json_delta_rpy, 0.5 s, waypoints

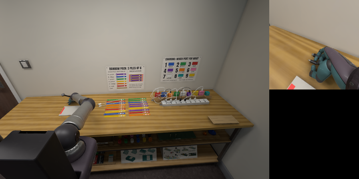R 752 395 0, -2 51 -86, 96 25 13, 7, tips 17 31 106, 18 63 108, 6 43 74, -10 40 66, -22 39 60. Base. Camera -315 -326 823, 85 1 -52, 1 -100 0

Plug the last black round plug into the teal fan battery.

{"arm": {"position": {"x": -8.8, "y": -1.0, "z": -3.5}, "rotation": {"roll": -1.8, "pitch": 7.3, "yaw": 4.3}, "thumb": {"thumb_x": 0.0, "thumb_y": 0.0, "thumb_z": 0.3}, "index": {"index_x": -0.4, "index_y": 0.1, "index_z": 0.0}, "middle": {"middle_x": 0.0, "middle_y": 0.0, "middle_z": 0.1}, "ring": {"ring_x": 0.0, "ring_y": 0.0, "ring_z": 0.1}, "little": {"little_x": 0.2, "little_y": 0.0, "little_z": 0.1}}, "base": {"forward": -0.1, "left": 0.2, "turn_left": 0.0}}
